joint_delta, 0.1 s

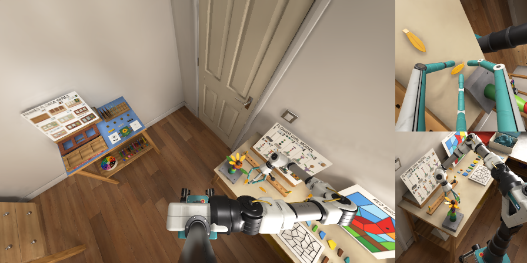R joints 51 89 -92 93 -65 73 99, 228 -417 58, -37 43 -82, 38 88 29, 37, tips 0 -25 200, 22 12 199, -21 13 200. Torso joints 417. Base. Camera 49 -11 1155, 49 1 -87, 2 -100 -1

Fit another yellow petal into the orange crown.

R499498500496498502502499t500500500i499500500m500500500 B500500500
